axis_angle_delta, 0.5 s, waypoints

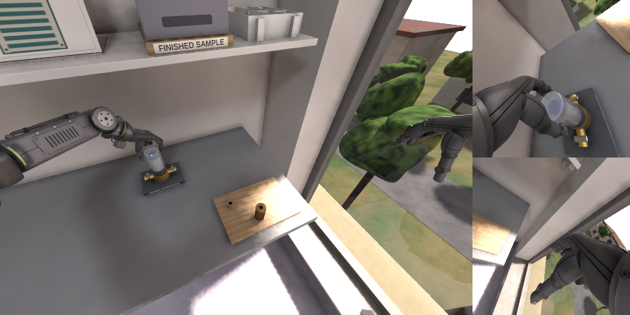R 372 -380 1164, 0 0 -100, 100 0 0, 81, tips 13 -10 103, 18 89 104, 3 90 105, -11 90 102, -24 88 86. L 643 275 963, -1 3 -100, -71 71 3, 61, tips 12 -2 105, 20 -76 105, 5 -76 105, -8 -34 51, -18 -33 46. Base. Camera 135 -5 1413, 72 -4 -69, -6 -100 0

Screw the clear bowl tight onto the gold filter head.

right position: 0.0 0.0 0.0; rotation: -0.10 -0.99 -0.03 0.1
left position: -0.1 -0.2 0.0; rotation: -0.01 -0.02 1.00 64.6; gripper: 6.1; thumb: 0.0 0.0 0.0; index: 0.0 0.0 0.0; middle: 0.0 -0.1 0.0; ring: -0.1 -0.1 0.4; little: 0.1 0.0 0.2
base: 0.0 0.0 0.0
